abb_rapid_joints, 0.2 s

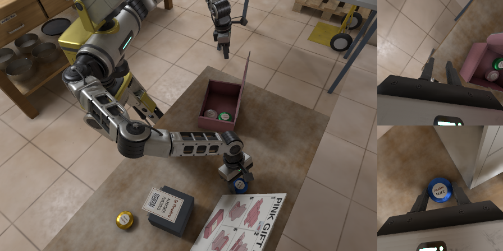R joints 91 35 -110 63 -102 64 -109, 623 -321 17, 30 -22 -93, -60 -80 0, 56. L joints 119 53 -118 110 -85 73 -118, 459 236 130, 21 0 -98, 13 -99 3, 30. Torso joints 382. Base. Camera 552 -661 846, -17 54 -82, 96 27 -2
T_ROB_R: MoveAbsJ [90.9,35.4,-110.3,63.2,-101.8,63.8,-108.9], vmax, fine, tool0;
T_ROB_R: g_MoveTo 56.0;
T_ROB_L: MoveAbsJ [118.6,52.5,-118.3,110.0,-85.3,72.6,-118.0], vmax, fine, tool0;
T_ROB_L: g_MoveTo 30.0;
Set_torso [381.6];
Set_base [0.0,0.0,0.0];

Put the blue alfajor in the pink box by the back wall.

T_ROB_R: MoveAbsJ [91.3,35.6,-110.2,63.5,-101.7,64.2,-108.9], vmax, fine, tool0;
T_ROB_R: g_MoveTo 54.5;
Set_base [0.0,-0.1,0.0];
